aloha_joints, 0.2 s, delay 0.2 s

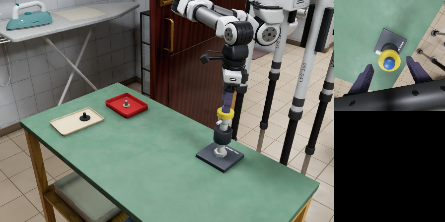R joints 29 109 -86 107 -73 89 122, 670 204 215, 4 -3 -100, -70 -71 -1, 71. Torso joints 637. Base. Camera 1399 798 732, -55 -66 -51, -78 63 2
[0.509, 1.907, -1.501, 1.861, -1.270, 1.559, 2.134, 0.64, 0.637, 0.000, 0.000, 0.000]

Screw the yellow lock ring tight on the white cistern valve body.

[0.483, 1.958, -1.440, 1.937, -1.400, 1.673, 2.048, 0.91, 0.636, 0.000, 0.000, 0.000]
